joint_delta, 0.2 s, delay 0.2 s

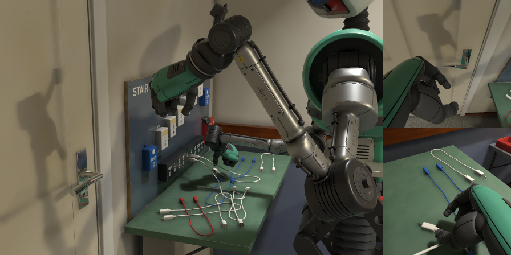R joints 16 4 -3 80 -45 -100 144, 464 -396 851, 42 -42 -80, -71 -70 -1, 14, tips 15 26 125, 15 67 126, 6 43 74, -10 40 66, -21 39 59. L joints -4 49 58 121 85 -101 33, 338 422 1219, 15 -56 -81, -96 -27 1, 14, tips 15 -26 124, 15 -67 125, 6 -43 74, -10 -41 66, -21 -39 60. Torso joints 355. Base. Camera 17 1242 1389, 32 -92 -23, -94 -33 1

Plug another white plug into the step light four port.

R529506507443510528503494t500506499i501494499m500500500r500500499l500500500 L500501499500500501500501t500499500i500500500m500500500r500500500l500500499 B500500500
